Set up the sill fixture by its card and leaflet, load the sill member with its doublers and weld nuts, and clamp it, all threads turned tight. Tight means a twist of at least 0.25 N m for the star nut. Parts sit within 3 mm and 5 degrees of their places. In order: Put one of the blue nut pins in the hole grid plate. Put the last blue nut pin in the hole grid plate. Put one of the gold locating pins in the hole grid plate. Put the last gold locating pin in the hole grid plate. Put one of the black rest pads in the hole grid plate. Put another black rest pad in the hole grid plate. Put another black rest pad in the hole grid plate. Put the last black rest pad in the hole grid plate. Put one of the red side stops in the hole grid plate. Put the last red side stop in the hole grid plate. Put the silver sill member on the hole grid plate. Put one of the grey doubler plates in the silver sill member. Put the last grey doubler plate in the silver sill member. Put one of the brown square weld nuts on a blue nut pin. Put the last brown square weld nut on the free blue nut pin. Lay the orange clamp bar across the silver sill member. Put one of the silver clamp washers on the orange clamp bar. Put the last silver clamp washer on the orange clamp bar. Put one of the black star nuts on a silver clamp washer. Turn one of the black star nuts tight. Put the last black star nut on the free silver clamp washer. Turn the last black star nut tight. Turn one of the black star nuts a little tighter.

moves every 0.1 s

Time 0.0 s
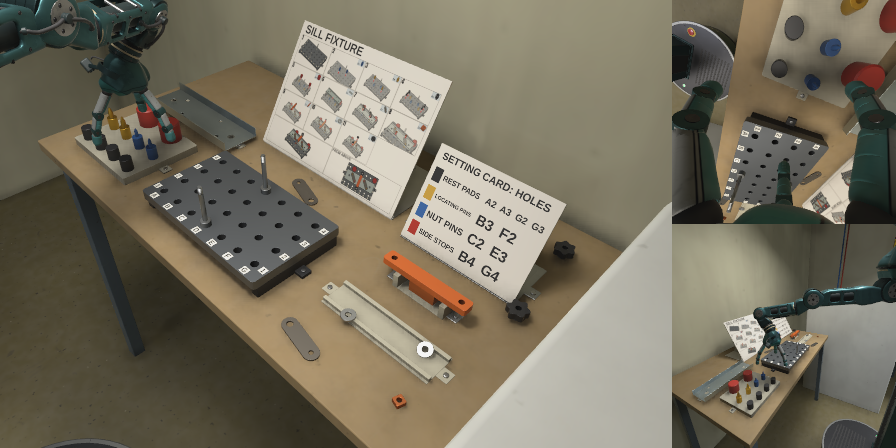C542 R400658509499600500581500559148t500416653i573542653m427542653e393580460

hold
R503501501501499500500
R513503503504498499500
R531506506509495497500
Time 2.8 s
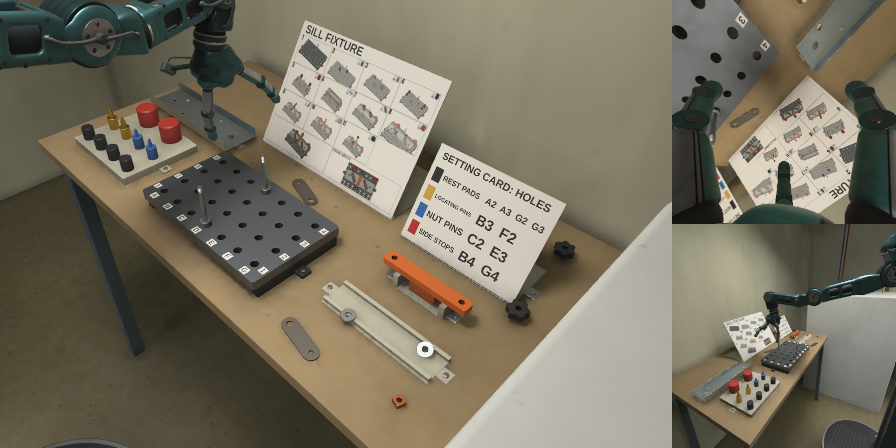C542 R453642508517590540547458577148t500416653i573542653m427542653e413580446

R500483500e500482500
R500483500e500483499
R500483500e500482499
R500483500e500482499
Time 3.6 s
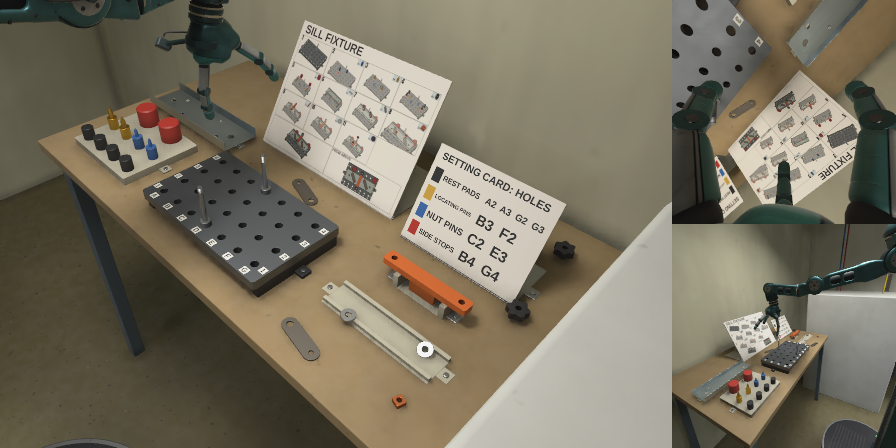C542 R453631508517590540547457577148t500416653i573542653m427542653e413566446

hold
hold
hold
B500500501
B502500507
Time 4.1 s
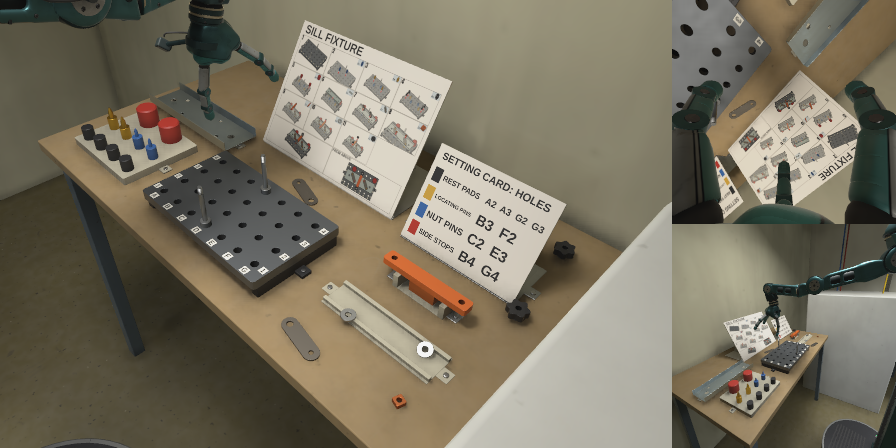C542 R453631508517590540547457577148t500416653i573542653m427542653e413566446

B505500517
B508500527
R500501502 B510500537
B513501546
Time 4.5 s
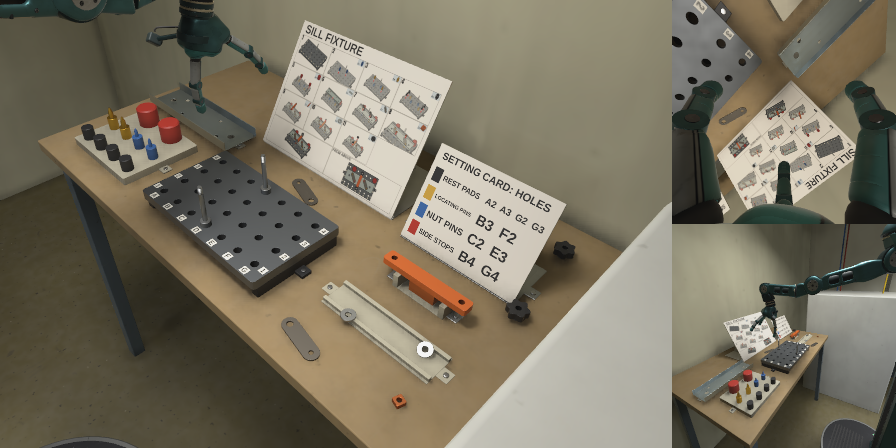C542 R445631517514590541541457580148t500416653i573542653m427542653e410566452

R499501501 B515501554
R498501501 B517501561
B519501567
B521501574
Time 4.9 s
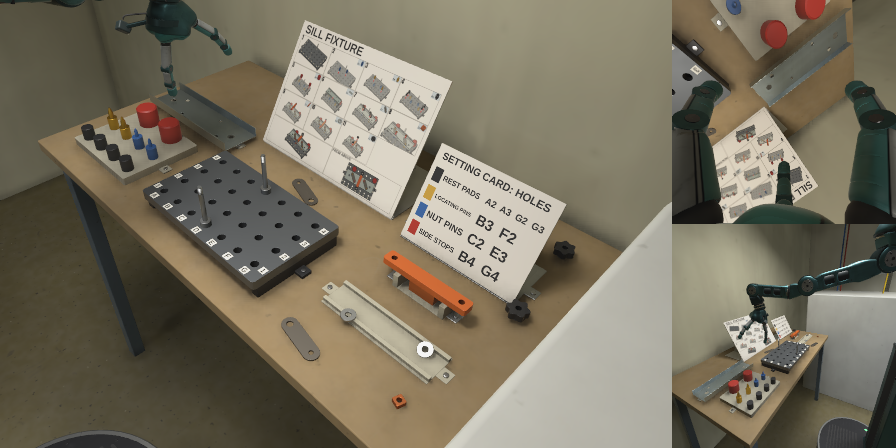C542 R426631533508590542529458586148t500416653i573542653m427542653e399566466

B522502578
B523502582
R499500501 B523502583
B524502583
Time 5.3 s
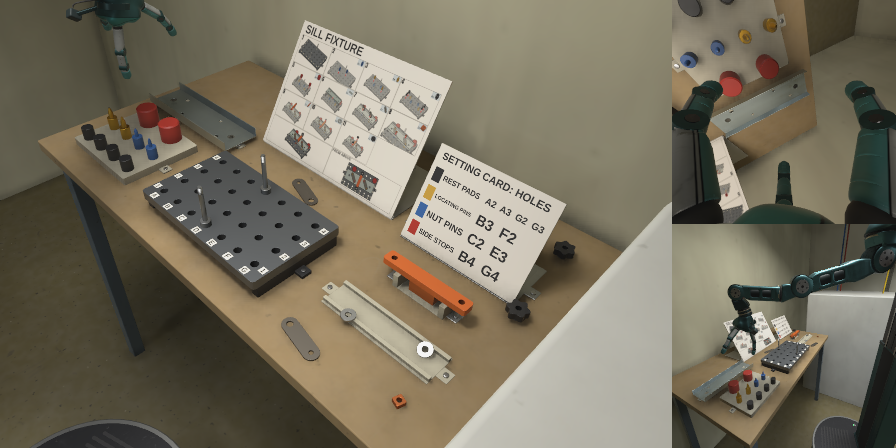C542 R393631553498590543509458590148t500416653i573542653m427542653e382566481

B524502583
B523502582
B522502580
B521502575
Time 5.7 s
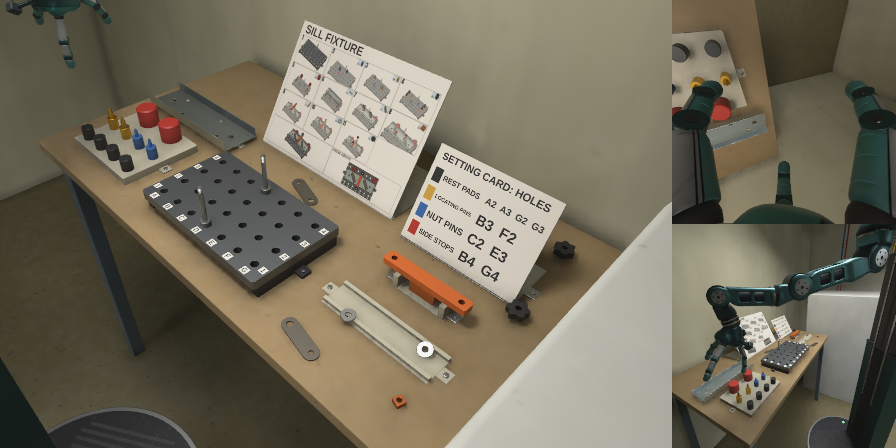C542 R349631566486590540484458589148t500416653i573542653m427542653e360566493

B520502570
B518501564
R501500499 B516501557
B514501550
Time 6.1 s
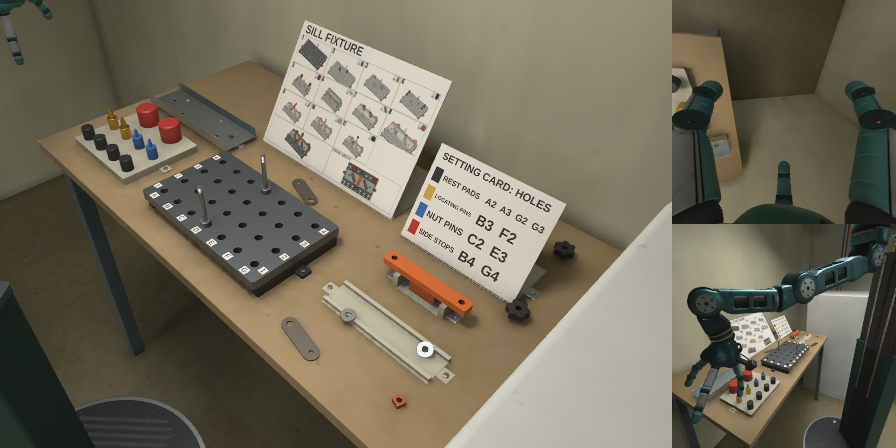C542 R317631568479590537467458585148t500416653i573542653m427542653e342566498

B512501542
R501500500 B509501533
B506501523
B504501513
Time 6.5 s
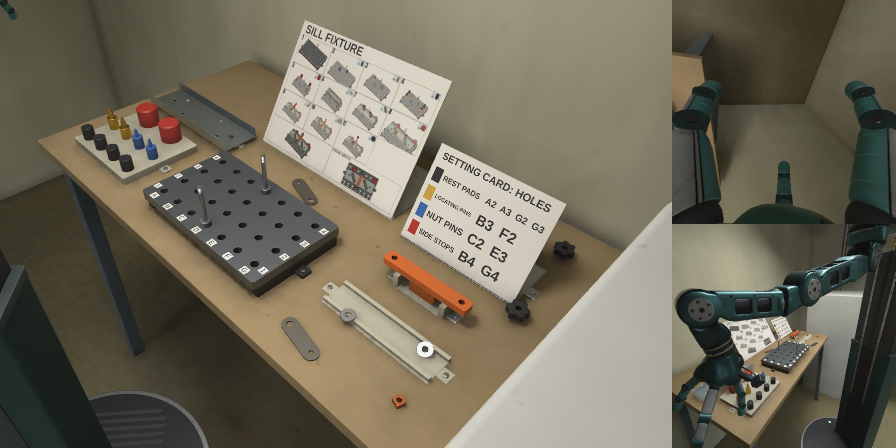C542 R301631566475590535459458581148t500416653i573542653m427542653e332566499

R502500499
R502500500
hold
hold
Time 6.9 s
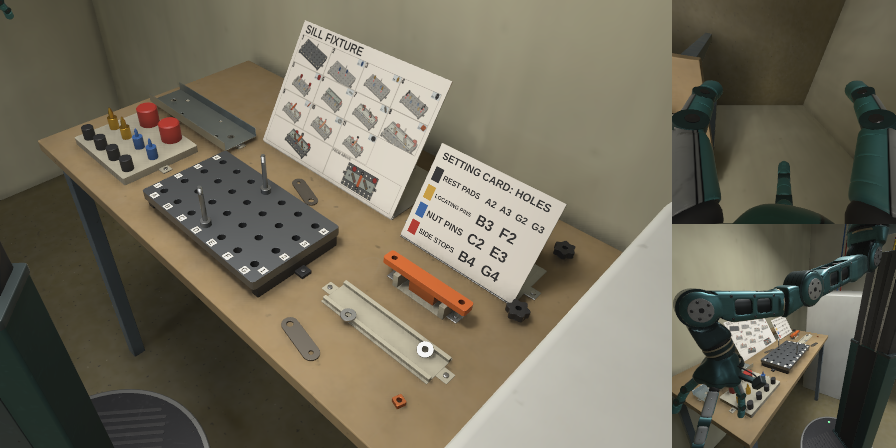C542 R300631566475590535459458580148t500416653i573542653m427542653e332566499

hold
R512508498498497499500t500502500i498499500m502499500 B500500500
R526515496497493497500t500508500i493496500m507496500
R540522494496490496500t500512500i490494500m510494500
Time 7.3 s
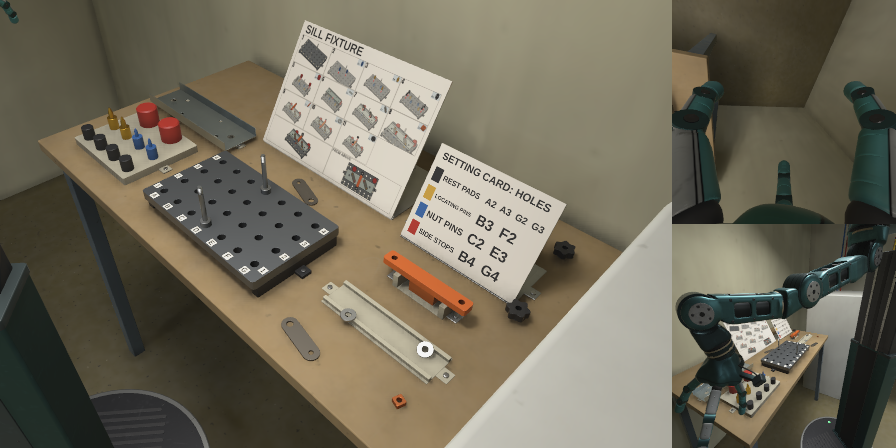C542 R305634565475592532454460579146t500419653i570541653m430540653e334568499

R546524492495488496500t500511500i490494500m510494500
R549526491495487495500t500508500i491495500m509495500
R548526490496487495500t500505500i491495500m509495500
R548526489496487495500t500505500i491495500m509495500
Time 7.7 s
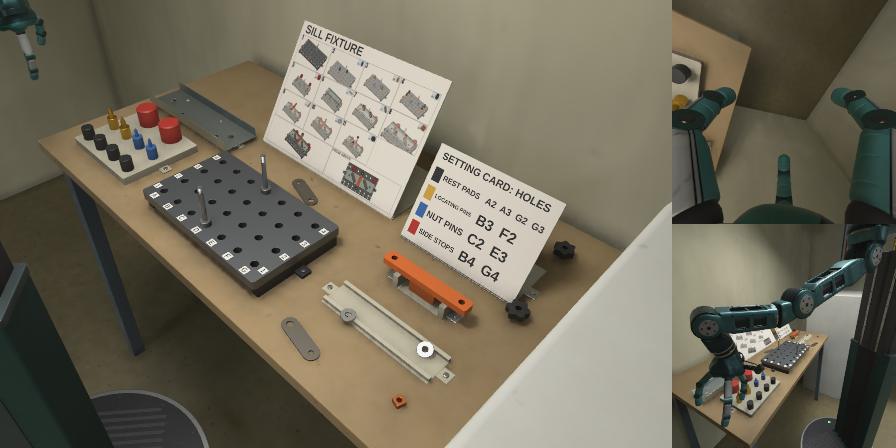C542 R324645561476595521438468572119t500431653i558534653m442534653e344578498

R548525487496487495500t500506500i491495500m509495500
R548523486497488495500t500507500i491495500m509495500
R549522484497489495500t500508500i490494500m510494500
R549520482497489495500t500508500i490494500m510494500
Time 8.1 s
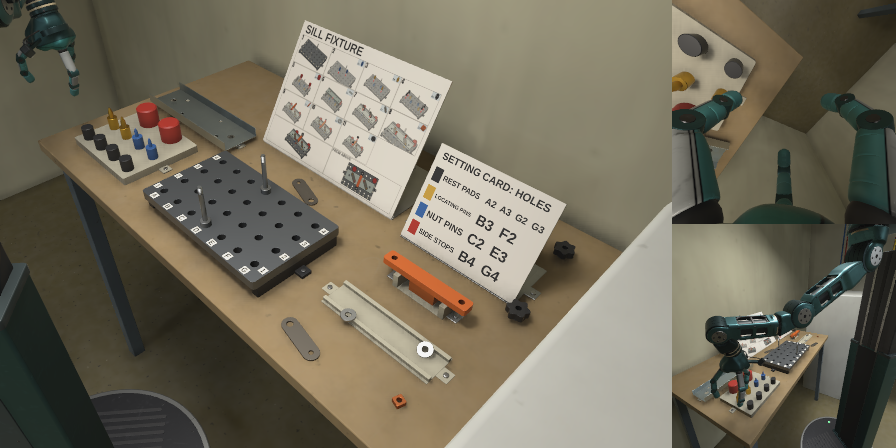C542 R345654555479597512424476560097t500439653i547527653m453527653e353589494

R549518480497489495500t500508500i490494500m510494500
R547516477497490494500t500508500i490494500m510494500
R547513475498491494500t500508500i489494500m511494500
R546512473498492494500t500510500i489494500m511494500
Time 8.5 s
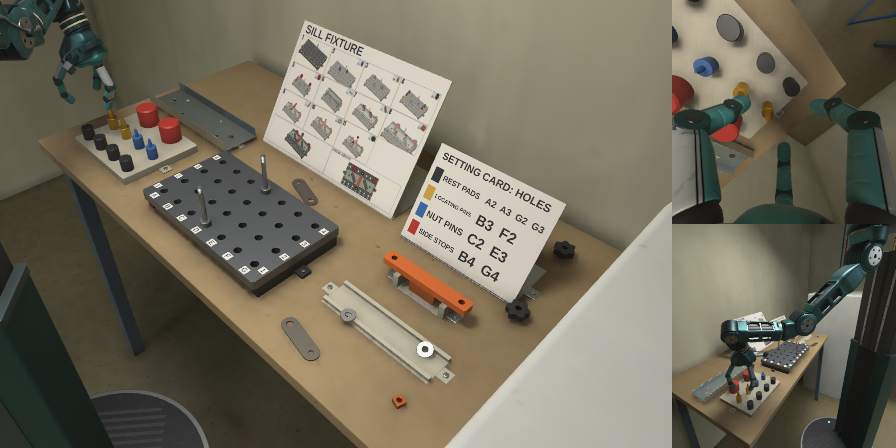C542 R365661546485599506414484549072t500449653i536521653m465520653e361600485

R546510471497492494500t500512500i489494500m511494500
R546510470497492494500t500512500i494496500m506496500
R545510470498492494500t500513500i495497500m505497500
R544512471498492494500t500513500i496498500m504498500
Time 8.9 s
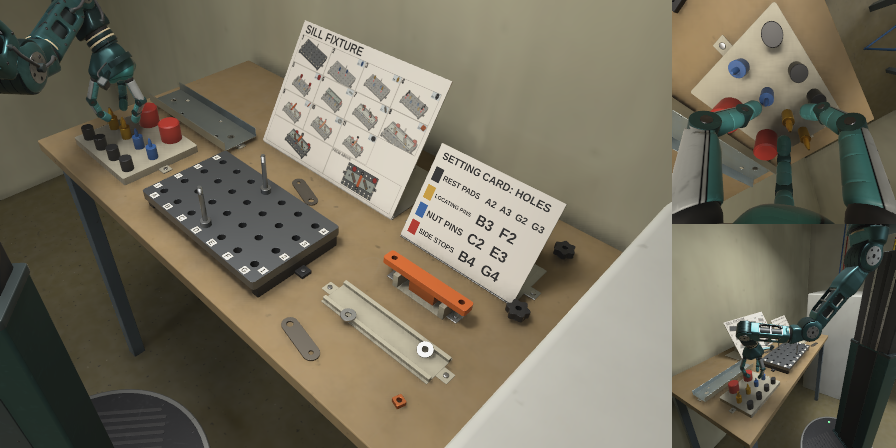C542 R385665533493600501408493539048t500463653i526515653m474515653e367610474

R542514472498492494500t500503499i494497498m506497498
R531519479499493495500t500510496i484491493m516491493
R518522487500494496500t500502499i499499499m501499499
R507515495501496498500t500510498i492495497m508495497
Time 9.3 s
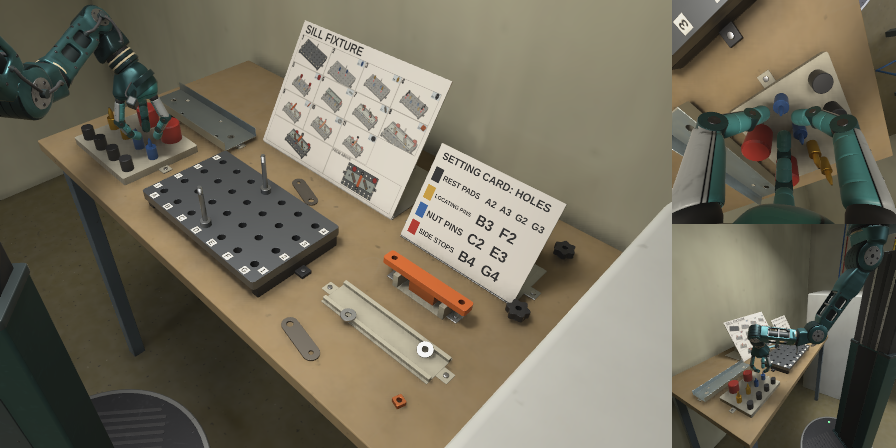C542 R398672524499600499404499529024t500474650i515509649m485509649e370615465

Rt500497502i508504503m492504503
R499501501t500499500i502501501m498501501
Rt500498502i507504503m493504503
R500501500t500500501
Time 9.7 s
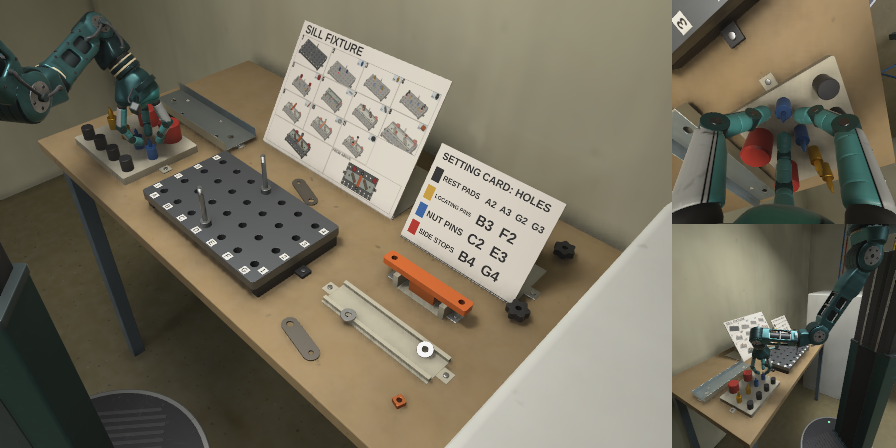C542 R399674524500600500404500528032t500473652i520511651m480511651e370616464

R501504499
R502509498
R501513498
R500515499500500499500
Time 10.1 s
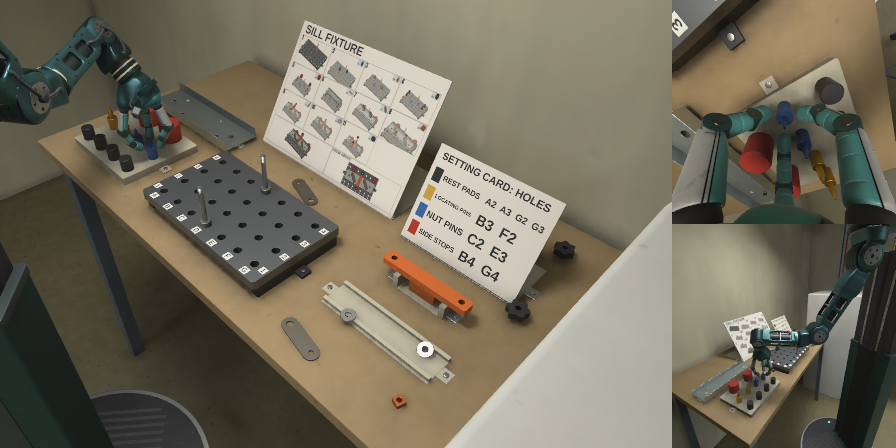C542 R399677523500600500404500528036t500473653i522513653m478513653e370616463

R500514500
R500511500
R500506500
hold
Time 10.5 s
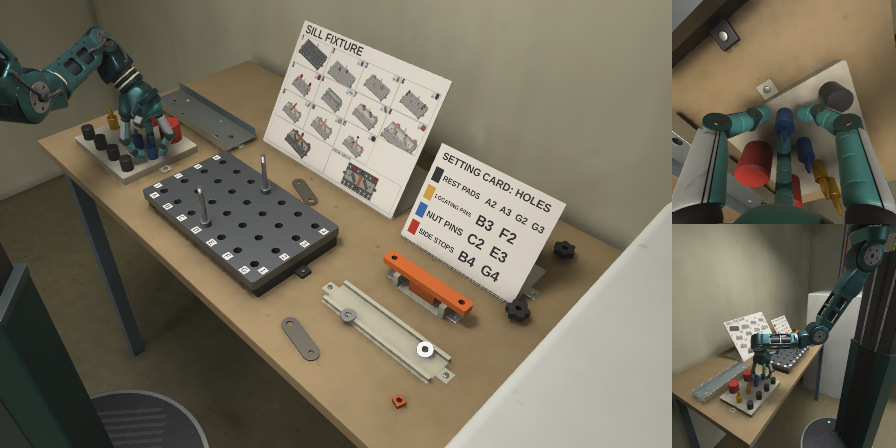C542 R399681523501600500404501528036t500473653i523513653m477513653e370616464

hold
Rt500503500i497499500m503499500
Rt500505500i496497500m504497500
Rt500505500
Rt500505500i495497500m505497500
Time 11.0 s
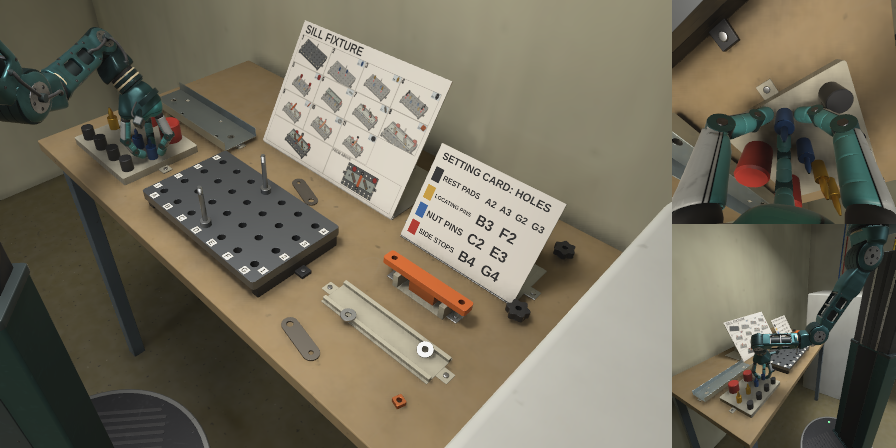C542 R399681523501600500404501528028t500478653i519511653m481511653e370616463

Rt500505500i495497500m505497500
Rt500505500i495497500m505497500
Rt500505500i498499500m501500500
Rt500503499i496497498m505497498
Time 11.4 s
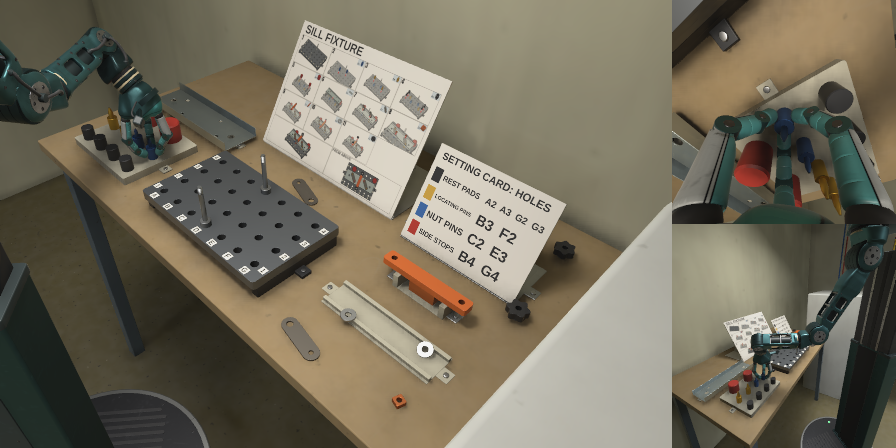C542 R399681523501600500404501528021t500482653i516510653m483510654e370616463

Rt500508495i488493493m513493493
Rt500514492i481489488m520488488
Rt500516492i479488487m522487487
hold
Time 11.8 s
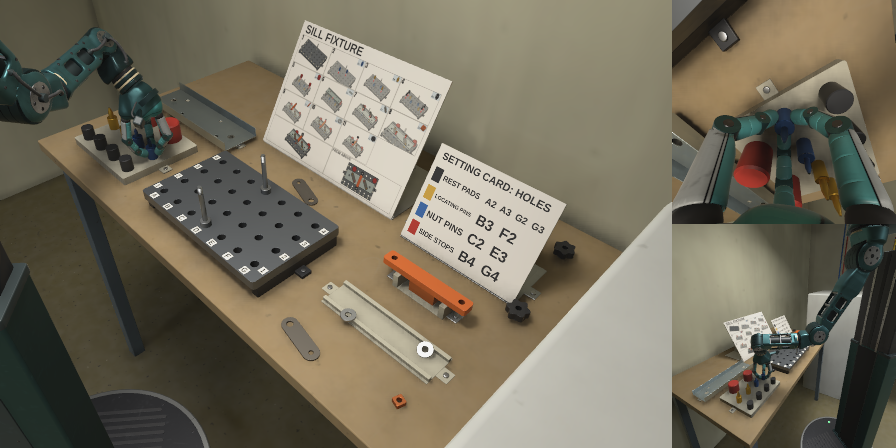C542 R399682523501600500404500528018t500484652i515509652m484509652e370616463

hold
R500492500m521488487
R502484499
R509480493500499501500
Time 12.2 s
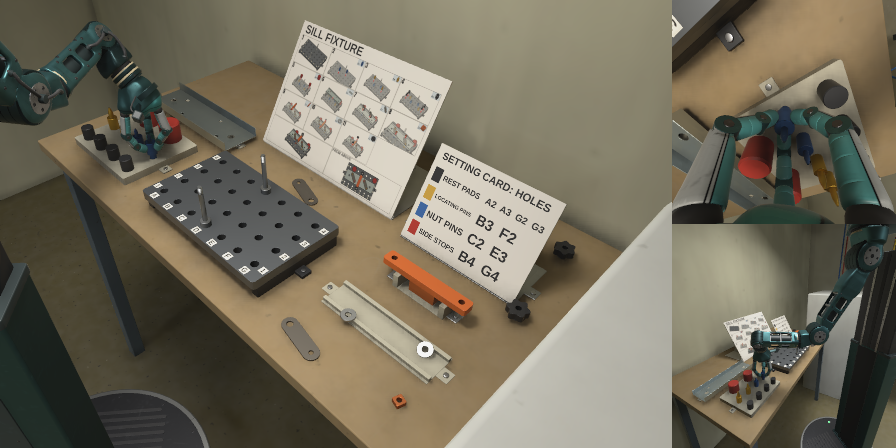C542 R400677523501600500404500527018t500484652i515509652m484509652e370616463

R518479485
R528482475500498501500
R536485468499498500500
R541489464499497500500
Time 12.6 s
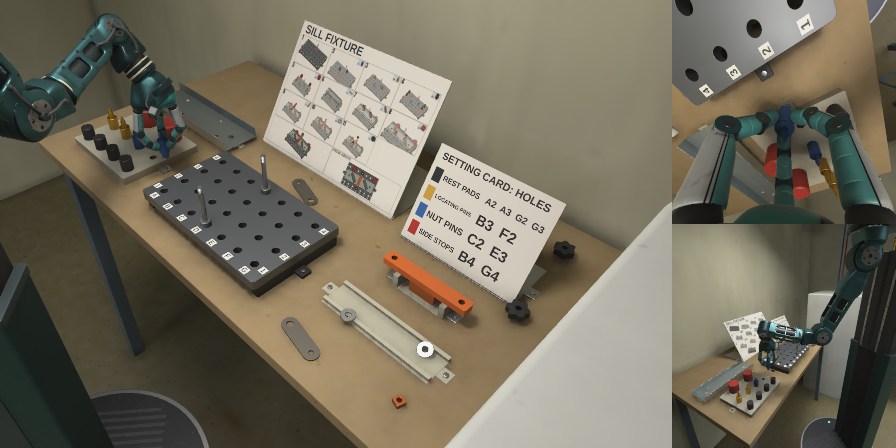C542 R412670512499600500403499525018t500484652i515509652m484509652e373619456

R541490464
R541492463500498500500
R540493463500498499500
R540494463500497499500
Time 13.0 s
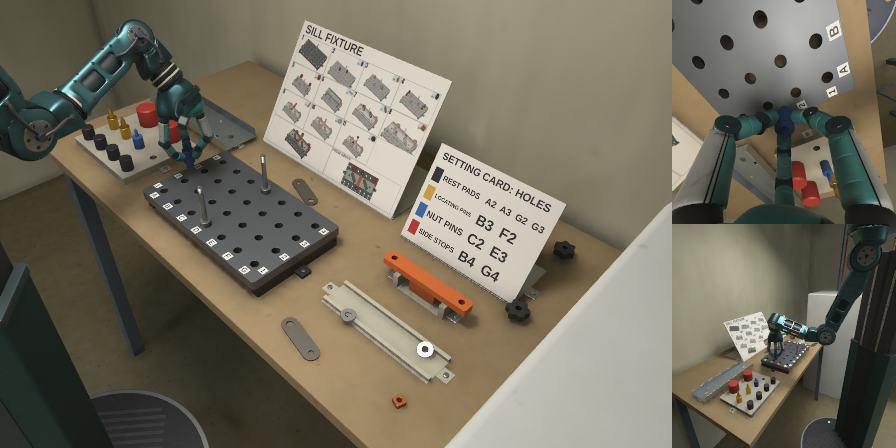C542 R429667497499600500402499521018t500484652i515509652m484509652e377622447

R540495463500497499500
R541495463501498499500
R540495462501498499500
R540495462500497499500
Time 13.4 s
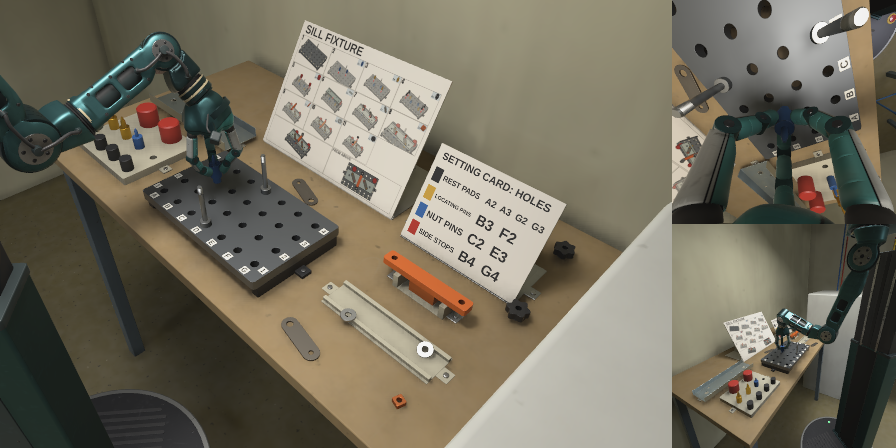C542 R446665481500600502402500518018t500484652i515509652m484509652e381623441

R540497463500497498500
R542502466500497499500
R541508470499497500500
R534513479499497500500
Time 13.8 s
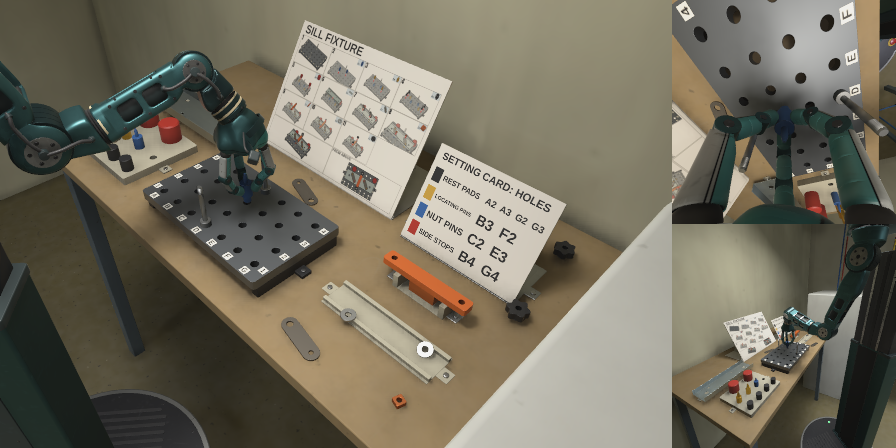C542 R463666467500600501401500513018t500484652i515509652m484509652e388621438

R523517488498497500500
R511513495
R503505499500499499500
Ri479489488m522489487
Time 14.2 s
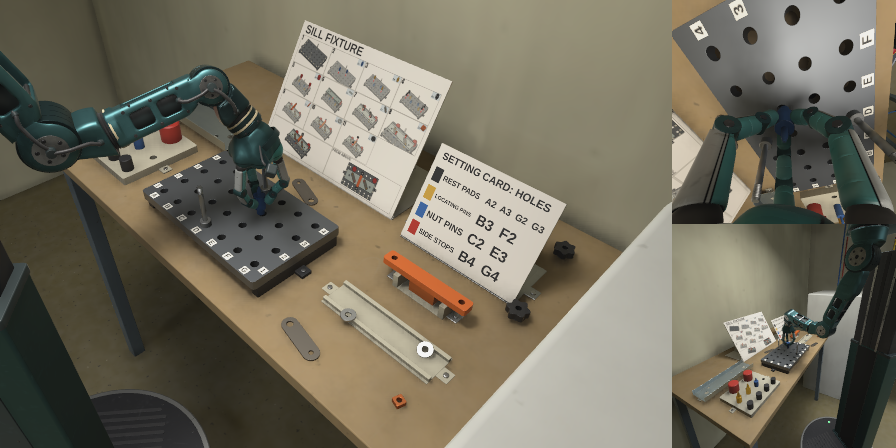C542 R468670465500600500401500511018t500484652i515509652m484509652e392620438

Ri479489488m522489487
Ri479490488m522489487
Ri479490488m522489487
R501500501i479490488m522489487
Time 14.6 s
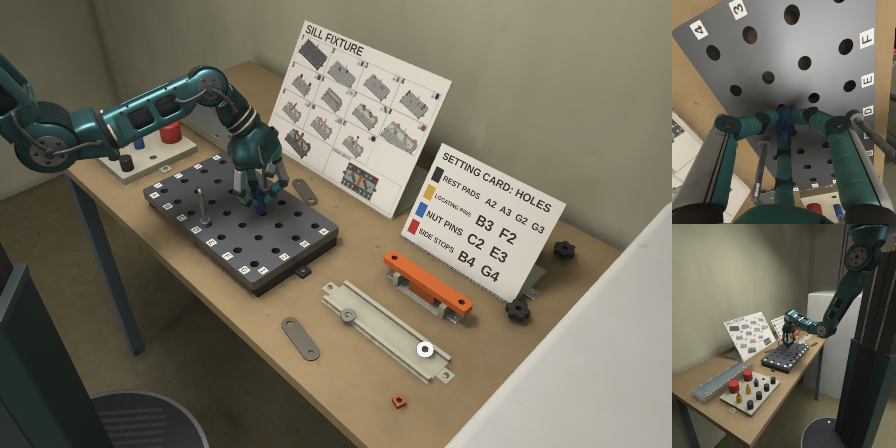C542 R468670465500600500401500511018t500484652i515509652m484509652e391620438

R503499501i479490488m522489487
R503500501i479490488m522489487
R501502501i479490488m522489487
R500505500i479490488m522489487
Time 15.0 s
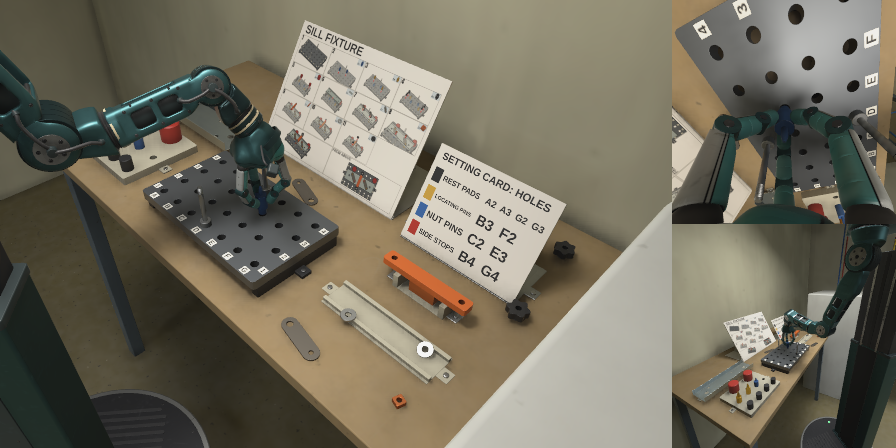C542 R469671466500600500401500511018t500484652i515509652m484509652e392620438

R500505500i479490488m522489487
R500505500i479490488m522489487
R500505500i479490488m522489487
R499505500i479490488m522489487
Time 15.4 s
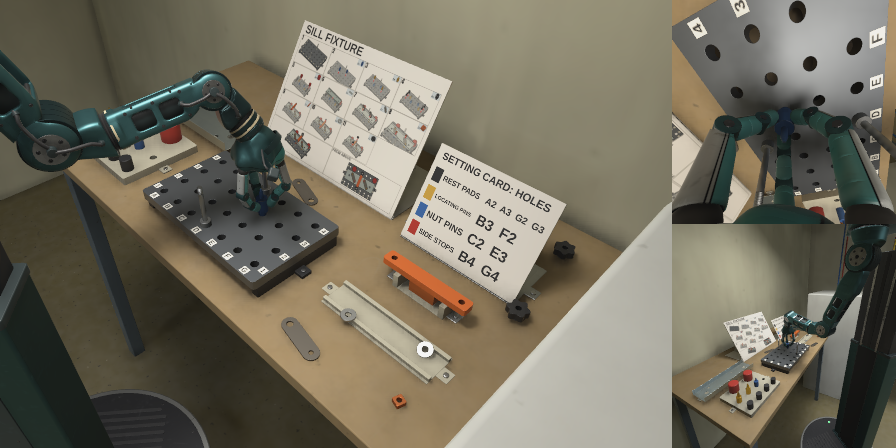C542 R469673466500600500401500511018t500484652i515509652m484509652e392620438

R499505500i479490488m522489487
R500505500i479490488m522489487
R500505500i479490488m522489487
R500504500i479490488m522489487
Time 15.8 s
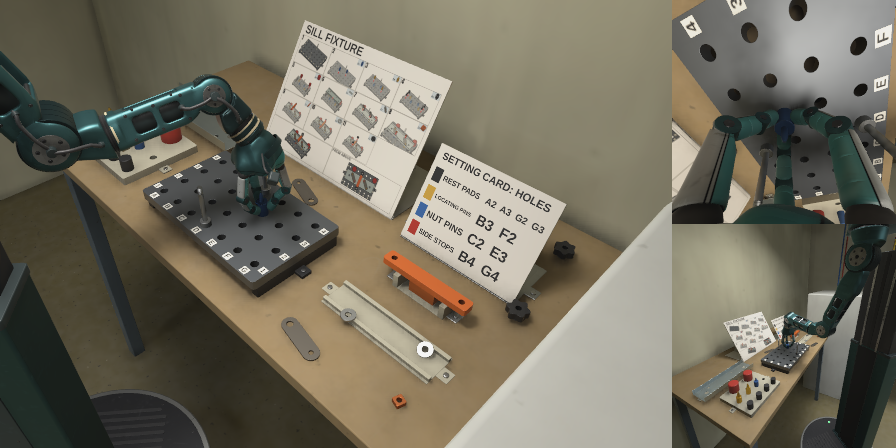C542 R469675466500600500401500511018t500484652i515509652m485509652e392620438

Ri479490488m522489487
Rt500514493i479490488m522489487
Ri479490488m522489487
Ri479490488m522489487
Rt500507497i489495495m512494495
Rt500500501i499500500m501500500
R500501500t500499500i501500500m499500500
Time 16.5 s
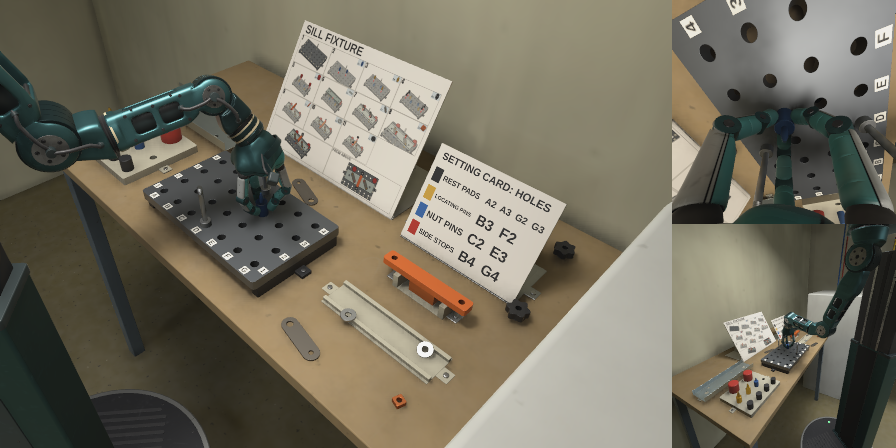C542 R469675466500600500401500511021t500482653i516509653m483510653e392620438

R500500500t500499500i501501500m499501500
Rt500498499i501501499m498501499
R500499500t500498499i502501499m498501499
R500491500t500493500i506504500m494503500
R499477500499500499500m495503500
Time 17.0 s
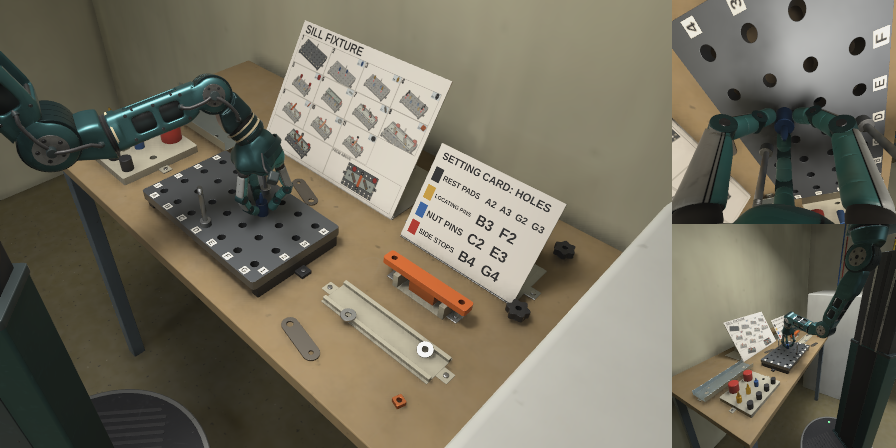C542 R469674465500600500401500511027t500479652i519511652m481511652e392620438

R492468506499501498500i504502500
R479467515499502499500t500498500
R467476524499503500500
R460489532
